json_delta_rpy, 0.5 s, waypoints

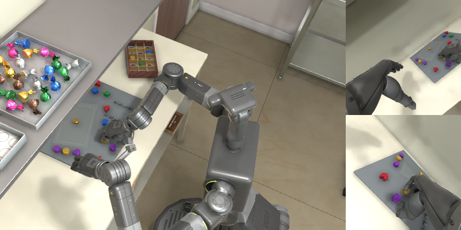R 514 -30 53, 0 0 -100, 100 6 0, 19, tips 17 23 106, 17 70 107, 6 43 74, -10 40 66, -21 39 59. L 495 241 267, 6 -18 -98, -94 33 -11, 96, tips 15 12 123, 21 -106 124, 4 -106 125, -13 -107 122, -28 -104 102. Base. Camera 217 907 1495, 5 -63 -77, -96 -24 13

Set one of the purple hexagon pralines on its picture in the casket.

{"right": {"position": {"x": -1.4, "y": 5.8, "z": -6.0}, "rotation": {"roll": 0.4, "pitch": 0.1, "yaw": 0.3}, "grip": 0.20, "thumb": {"thumb_x": -0.1, "thumb_y": 0.0, "thumb_z": 0.0}, "index": {"index_x": -0.8, "index_y": 0.6, "index_z": 0.9}, "middle": {"middle_x": 0.0, "middle_y": 0.0, "middle_z": 0.1}, "ring": {"ring_x": -0.1, "ring_y": -0.1, "ring_z": -0.1}, "little": {"little_x": 0.3, "little_y": 0.0, "little_z": 0.0}}, "left": {"position": {"x": 0.0, "y": -1.3, "z": -0.1}, "rotation": {"roll": -0.2, "pitch": 0.1, "yaw": 0.4}}, "base": {"forward": 0.2, "left": -0.4, "turn_left": 0.0}}
